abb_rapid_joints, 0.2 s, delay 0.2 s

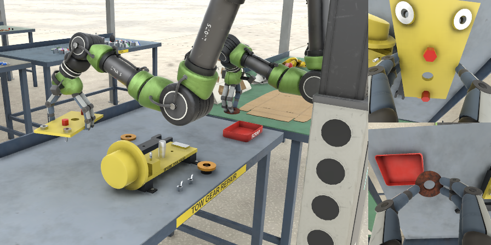R joints 6 -17 126 -40 -99 -108, 350 -316 140, 0 1 -100, -5 100 0, 39, tips 0 -28 143, 12 28 147, -12 28 146. L joints -1 14 99 -13 -74 -161, 608 234 178, 0 0 -100, 95 31 0, 104, tips 0 59 145, 12 -62 147, -12 -62 147. Torso joints 738. Base. Camera -292 1001 565, 52 -79 -32, -84 -55 2
T_ROB_R: MoveAbsJ [5.7,-16.7,125.5,-39.8,-99.1,-108.2], vmax, fine, tool0;
T_ROB_R: g_MoveTo 39.5;
T_ROB_R: Set_thumb [0.0,-28.5,142.8];
T_ROB_R: Set_index [11.5,28.1,146.7];
T_ROB_R: Set_middle [-11.5,28.1,146.2];
T_ROB_L: MoveAbsJ [-1.2,13.7,99.1,-12.9,-74.4,-161.4], vmax, fine, tool0;
T_ROB_L: g_MoveTo 104.4;
T_ROB_L: Set_thumb [0.0,59.3,145.2];
T_ROB_L: Set_index [11.5,-62.3,146.8];
T_ROB_L: Set_middle [-11.5,-62.3,146.5];
Set_torso [738.1];
Set_base [0.0,0.0,0.0];

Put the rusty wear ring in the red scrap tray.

T_ROB_R: MoveAbsJ [21.6,-12.7,119.6,-40.5,-100.0,-104.1], vmax, fine, tool0;
T_ROB_R: g_MoveTo 24.9;
T_ROB_R: Set_thumb [0.0,12.6,121.7];
T_ROB_R: Set_index [11.5,-9.3,130.5];
T_ROB_R: Set_middle [-11.5,-8.0,130.2];
T_ROB_L: MoveAbsJ [-1.3,13.8,99.8,-12.8,-75.0,-161.5], vmax, fine, tool0;
T_ROB_L: g_MoveTo 90.0;
T_ROB_L: Set_thumb [0.0,1.3,134.2];
T_ROB_L: Set_index [11.5,-14.1,142.9];
T_ROB_L: Set_middle [-11.5,-15.2,142.6];
Set_base [0.1,0.0,0.0];
